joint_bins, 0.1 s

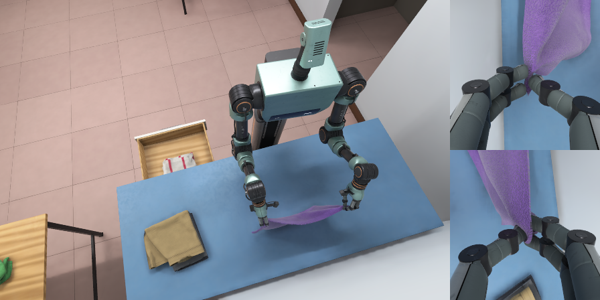R joints 11 1 116 9 -100 6, 537 -208 1071, 44 14 -89, 90 -7 43, 0, tips 0 -5 146, 12 7 146, -12 5 146. L joints 11 -1 116 7 -101 5, 536 202 1070, 44 -14 -89, -90 -7 -43, 0, tips 0 13 145, 12 -3 147, -12 -5 146. Torso joints 873. Base. Camera 682 -376 2301, -40 3 -91, 16 99 -4

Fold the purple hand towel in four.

128 127 129 127 127 128 0 128 128 128 128 128 128 128 128 128 128 129 128 129 128 128 0 128 128 128 128 128 128 128 128 128 135 128 128 128
